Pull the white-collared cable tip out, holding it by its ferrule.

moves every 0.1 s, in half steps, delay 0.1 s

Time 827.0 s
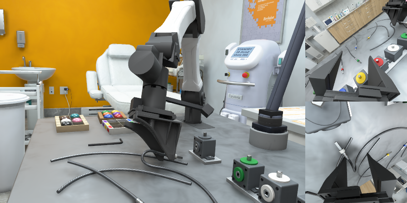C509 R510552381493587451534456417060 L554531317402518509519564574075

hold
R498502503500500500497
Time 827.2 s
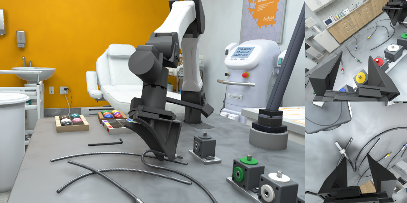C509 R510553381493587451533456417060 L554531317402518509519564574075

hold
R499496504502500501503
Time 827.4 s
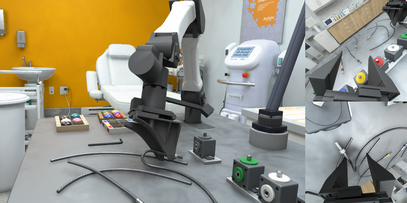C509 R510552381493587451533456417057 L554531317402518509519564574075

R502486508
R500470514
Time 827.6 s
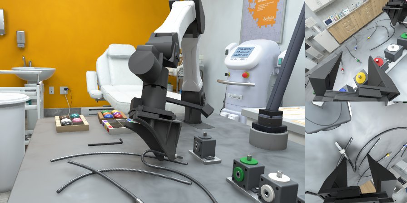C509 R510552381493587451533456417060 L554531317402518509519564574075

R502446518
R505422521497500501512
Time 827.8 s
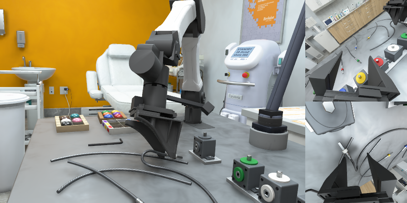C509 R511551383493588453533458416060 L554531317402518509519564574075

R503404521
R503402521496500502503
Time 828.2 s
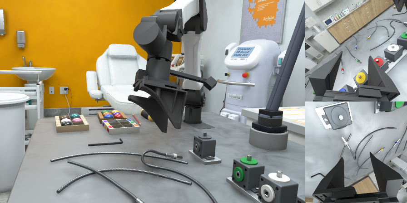C509 R512535388493588453533457416075 L554531317402518509519564574075

R498444513
R497456508
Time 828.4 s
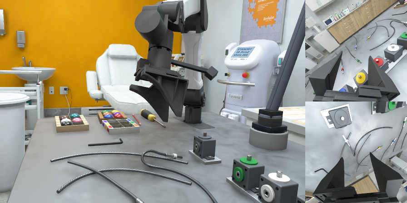C509 R512530389493588453533457416075 L554531317402518509519564574075

hold
hold
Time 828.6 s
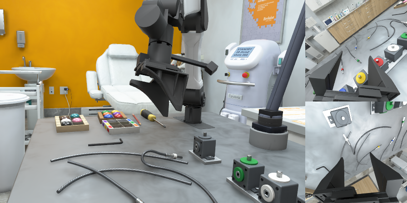C509 R512528390493588453533458416075 L554531317402518509519564574075

hold
hold
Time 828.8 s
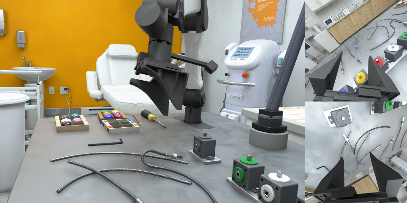C509 R512528390493588453533458416075 L554531317402518509519564574075

hold
hold
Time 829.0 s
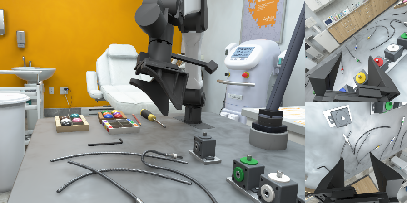C509 R512528390493588453533458416075 L554531317402518509519564574075

hold
hold
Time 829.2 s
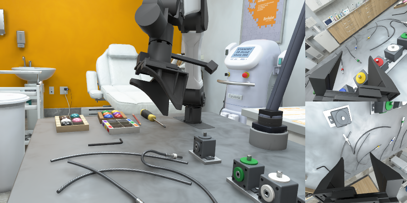C509 R512528390493588453533458416075 L554531317402518509519564574075

hold
hold
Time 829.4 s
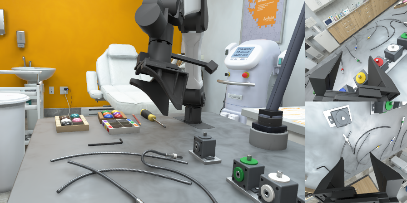C509 R512528390493588453533458416075 L554531317402518509519564574075

done
